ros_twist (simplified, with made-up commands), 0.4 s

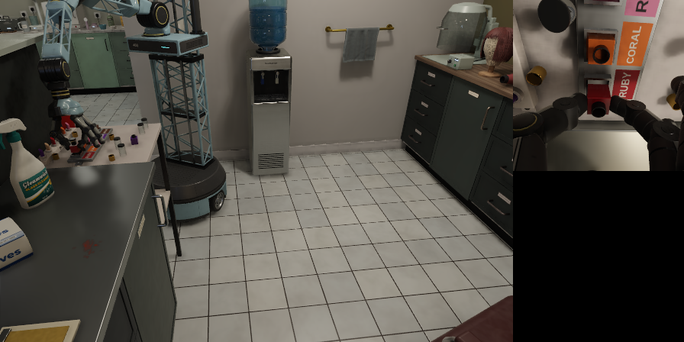R 915 233 925, 15 14 -98, -52 85 5, 21, tips 0 -24 175, 30 95 177, 0 21 177, -30 94 176. Base. Camera 1719 1396 1486, -78 -37 -50, -41 91 -2

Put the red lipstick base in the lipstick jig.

twist: {linear: {x: 0.003, y: 0.000, z: -0.012}, angular: {x: -0.01, y: 0.02, z: 0.00}}
gripper: {position: 0.006}
thumb: {thumb_x: 0.000, thumb_y: 0.000, thumb_z: 0.000}
index: {index_x: 0.000, index_y: 0.000, index_z: 0.000}
middle: {middle_x: 0.000, middle_y: 0.000, middle_z: 0.000}
ring: {ring_x: 0.000, ring_y: 0.000, ring_z: 0.000}
cmd_vel: {linear: {x: 0.000, y: 0.000}, angular: {z: 0.000}}
